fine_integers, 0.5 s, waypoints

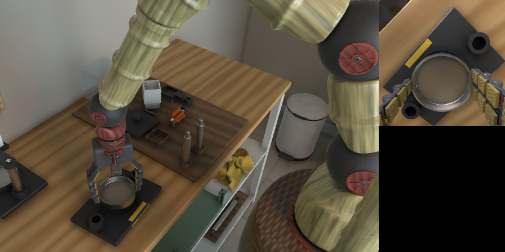R 516 188 886, 0 0 -100, 51 86 0, 98. Camera -21 565 1674, 48 -59 -65, -74 -67 6
51579,18798,88643,-8241,-30280,48,9849

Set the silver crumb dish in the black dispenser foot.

51568,18773,87463,-8240,-30281,53,9038
